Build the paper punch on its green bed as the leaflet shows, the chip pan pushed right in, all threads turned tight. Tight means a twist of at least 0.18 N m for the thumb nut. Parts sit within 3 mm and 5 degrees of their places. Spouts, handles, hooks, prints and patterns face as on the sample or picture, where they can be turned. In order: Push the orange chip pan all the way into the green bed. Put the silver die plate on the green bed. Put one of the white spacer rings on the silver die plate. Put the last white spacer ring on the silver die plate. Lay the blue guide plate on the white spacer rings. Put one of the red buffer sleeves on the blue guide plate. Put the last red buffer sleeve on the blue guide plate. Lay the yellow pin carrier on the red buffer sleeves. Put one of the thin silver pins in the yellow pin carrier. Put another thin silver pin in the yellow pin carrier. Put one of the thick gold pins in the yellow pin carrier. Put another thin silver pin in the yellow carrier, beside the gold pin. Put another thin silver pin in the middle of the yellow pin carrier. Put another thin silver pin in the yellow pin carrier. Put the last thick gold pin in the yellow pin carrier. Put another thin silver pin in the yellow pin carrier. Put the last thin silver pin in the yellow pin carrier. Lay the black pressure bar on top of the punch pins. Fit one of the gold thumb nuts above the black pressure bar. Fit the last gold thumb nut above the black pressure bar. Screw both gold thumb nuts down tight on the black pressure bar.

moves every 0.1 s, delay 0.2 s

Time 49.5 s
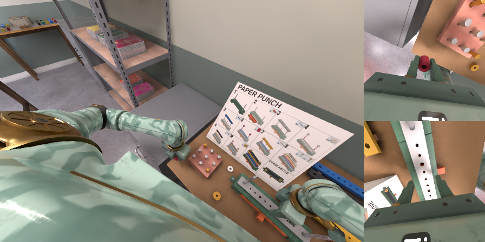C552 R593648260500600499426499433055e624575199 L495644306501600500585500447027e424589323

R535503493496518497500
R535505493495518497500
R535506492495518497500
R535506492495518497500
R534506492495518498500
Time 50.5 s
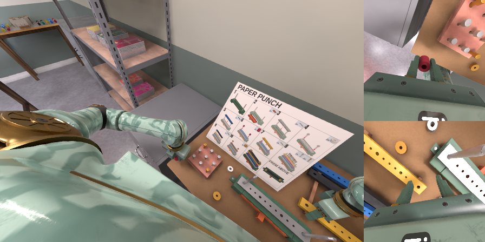C552 R629650252501598480401499489058e627569196 L495644306501600500585500447027e424589323

R517508474495518500500
R505509469495518500500
R492508467495518501500
R483506468495518501500
R478505470495518502500
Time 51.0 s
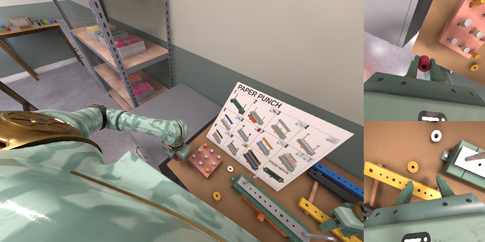C552 R638654242494596472402499519058e627568194 L495644306501600500585500447027e424589323

R476505471494518502500
R475504472495518503500
R475504472495518503500
R476505473496518504500
R478507476496517504500
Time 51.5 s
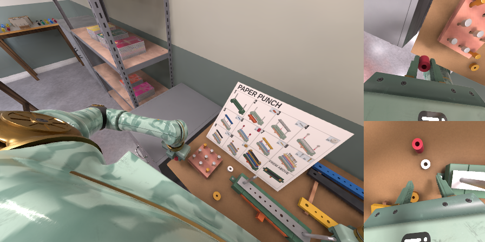C552 R627657226481592467413500550058e626566185 L495644306501600500585500447027e424589323

R485512485497513503500
R493518494498509502500
R498519499499505501500
R500517500
R500510500
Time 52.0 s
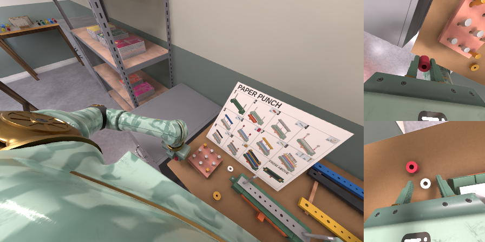C552 R618664216467589468430500572058e625566181 L495644306501600500585500447027e424589323

R500503500
hold
hold
R500501500500499500461
hold
hold
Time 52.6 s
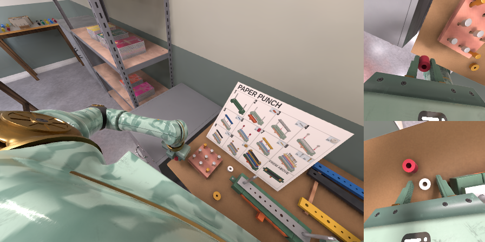C552 R618667216466589468431500572058e625569182 L495644306501600500585500447027e424589323

R499501500500500500500
hold
hold
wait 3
Re496507496
Re493512492
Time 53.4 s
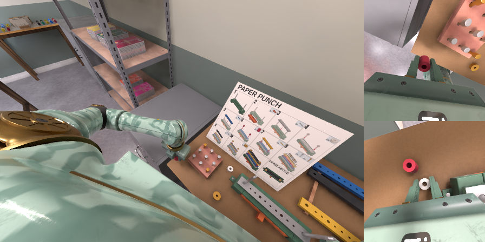C552 R618667216466589468431500572027e625569182 L495644306501600500585500447027e424589323

Re491514491
Re490515491
R499501500e489516491
Re488517491
Re487519492
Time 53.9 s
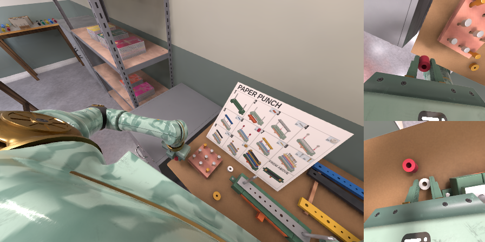C552 R618667216466589468431500572027e621574179 L495644306501600500585500447027e424589323

Re485520492
Re483522493
Re481523495
Re479525496
R499501500e477526498
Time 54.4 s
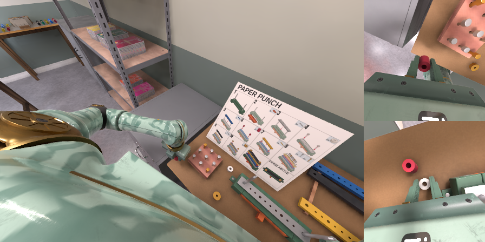C552 R618667216466589468431500572027e614583175 L495644306501600500585500447027e424589323

Re476527501
Re474528504
Re480521505
hold
hold
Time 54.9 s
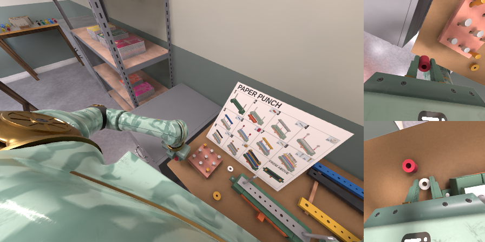C552 R618667216466589468431500572027e602596174 L495644306501600500585500447027e424589323

hold
R501489500
R502475500
R502460501e520474487
R499450502e524467487
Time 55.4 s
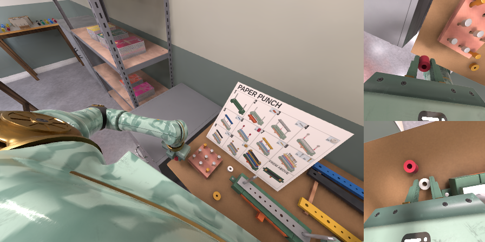C552 R618664216467589468431500572027e601598174 L495644306501600500585500447027e424589322

R496446507499503501500e527461491
R494448511499507501500e526460496
R493451516500512501500e523463499
R491455520500517501500e519468501
R490457524500520501500
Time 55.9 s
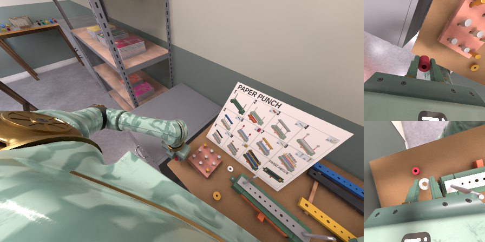C552 R617639219466589470435501576027e613581168 L495645306501600500585500447027e424589323

R489460526500520501500
R487469530500520501500
R487481531500518501500
R490496525501514500500
R494507516501510500500e497514506
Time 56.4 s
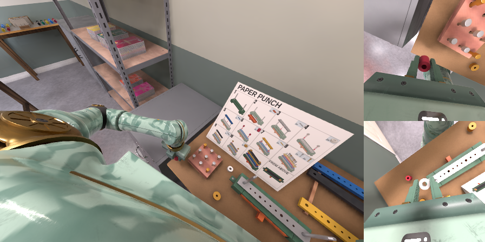C552 R611620233457589482464501593027e621567171 L495644306501600500585500447027e424589323

R497508507e496512503
R499503502500502500500e498506501
hold
hold
hold
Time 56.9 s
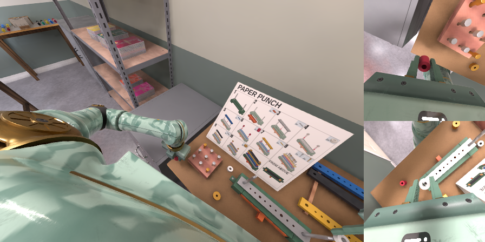C552 R609622239455589488476501597027e620572174 L495644306501600500585500447027e424589323

hold
R500504500
R500509500
R499510500
R500508499501500500500
R500505499
hold
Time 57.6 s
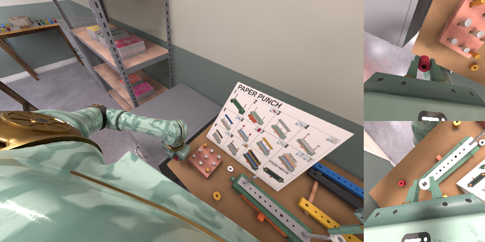C552 R609624239455589488476501597027e620574174 L495644306501600500585500447027e424589323

hold
hold
R499511500
R499523500
R500531500499500500500e489523505
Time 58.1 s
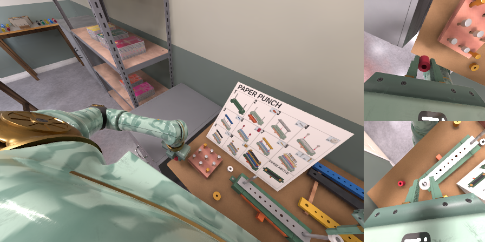C552 R609626238455589489476500597027e619574174 L495644306501600500585500447027e424589323

R500534500e486526505
R500535500e485525505
R500534500e485523505
R499529500e487520505
R500524500
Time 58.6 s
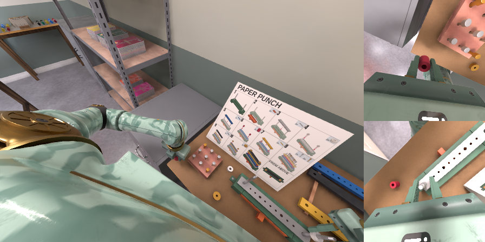C552 R609644239454588488476501597027e613586176 L495644306501600500585500447027e424589323

R500518500
R500512500
R499506500
hold
hold
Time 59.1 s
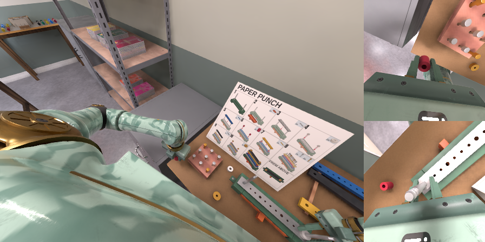C552 R609654239455588488476501597027e608593179 L495644306501600500585500447027e424589323

R500500500500500500516
hold
hold
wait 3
R499488500
R499474500
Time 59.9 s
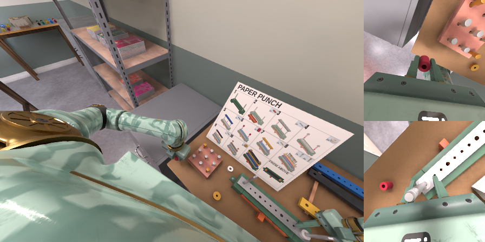C552 R609653239455589488476500597043e608593179 L495644306501600500585500447027e424589323

R501460500e516476494
R501452500e519471494
R500447500e520465494
R496448499499500501497e518465493
R481463496500500501497
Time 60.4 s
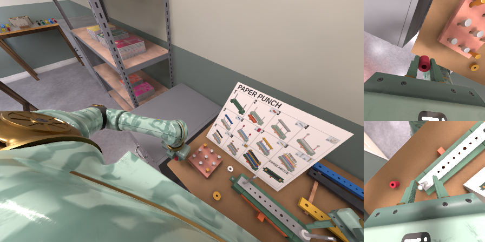C552 R609639239456589488476500597043e614584176 L495644306501600500585500447027e424589323

R466484495
R463505508
R467520523e491533522
R475527534500501501500e488541532
R482527536500501500500e487537534
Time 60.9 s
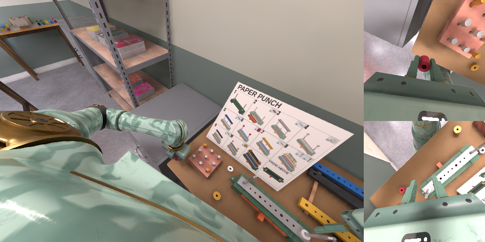C552 R598625239455589488476501597040e619575174 L495644307501600500585500447027e424589323

R487521529
R491514519
R496507509
R499502503
hold
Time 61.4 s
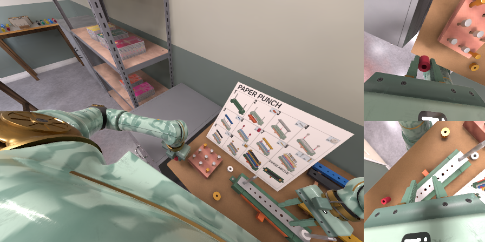C552 R589636253455588488476501597040e613591188 L495644306501600500585500447027e424589322

hold
B499498503
B498493513
B496485528
B494477543
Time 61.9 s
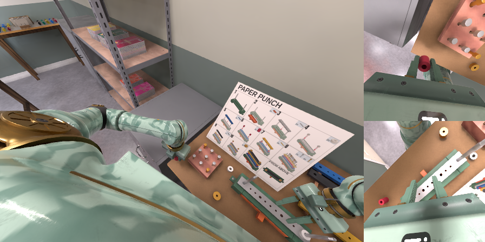C552 R589637255455589488476501597040e612592189 L495644306501600500585499447027e424589323

B492469554
B490463565
B490460572
B490459575
B490458575
